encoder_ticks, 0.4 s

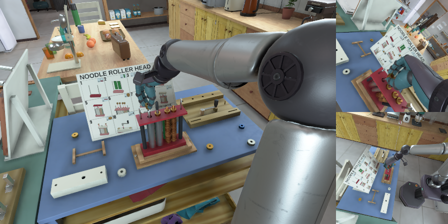R joints 35 19 35 91 12 39 -37, 592 11 250, 3 2 -100, 90 43 4, 12, tips 15 35 124, 22 60 125, 4 63 125, -12 57 122, -27 59 109. Torso joints 607. Base. Camera 42 121 645, 75 -25 -61, -34 -94 -3
2450,2263,2450,3087,2188,2492,1624,12,15,35,124,22,60,125,4,63,125,-12,57,122,-27,59,109,607,0,0,2048

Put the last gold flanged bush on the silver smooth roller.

2448,2258,2447,3099,2185,2478,1628,0,16,49,119,21,52,122,4,57,122,-12,57,122,-27,58,109,607,0,0,2048
